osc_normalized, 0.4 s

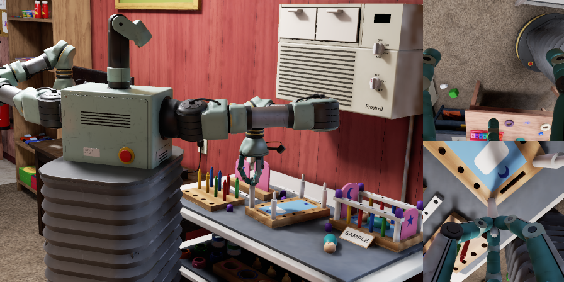R 316 -348 136, 0 0 -100, -90 44 0, 4, tips 0 -9 146, 9 5 146, -10 6 146. L 369 372 288, 0 0 -100, 0 -100 0, 142, tips 0 82 147, 71 -41 147, -71 -41 147. Base. Camera -1393 -652 669, 94 25 -23, 26 -97 2

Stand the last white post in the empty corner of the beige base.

[0.017, -0.023, -0.143, 0.000, 0.000, 0.000, 1.00, 0.000, 0.000, 0.000, 0.000, 0.000, 0.000, 0.000, 0.000, 0.000, -0.007, 0.003, 0.001, 0.000, 0.000, 0.000, -1.00, 0.000, 0.000, 0.000, 0.000, 0.000, 0.000, 0.000, 0.000, 0.000, 0.000, 0.000, 0.000]
